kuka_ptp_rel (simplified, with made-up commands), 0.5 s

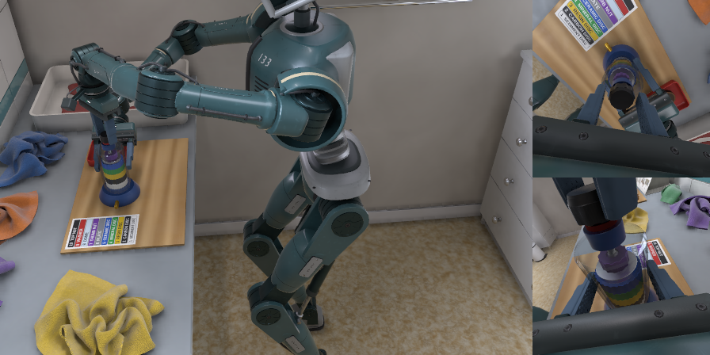R joints 74 30 -96 76 -22 40 -93, 521 28 109, 0 94 -35, 100 0 0, 70. L joints 109 11 -109 73 113 -82 97, 520 30 205, 0 0 -100, 65 -76 0, 45. Torso joints 399. Base. Camera 212 1245 1003, -6 -78 -62, -100 9 -2

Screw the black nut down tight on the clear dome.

R: PTP_REL {A1 0.07, A2 0.04, A3 0.00, A4 0.06, A5 0.01, A6 0.01, A7 0.06}
R: GRIP(62.7)
L: PTP_REL {A1 3.57, A2 -1.84, A3 -5.92, A4 -0.45, A5 5.58, A6 3.07, A7 44.75}
L: GRIP(5.0)
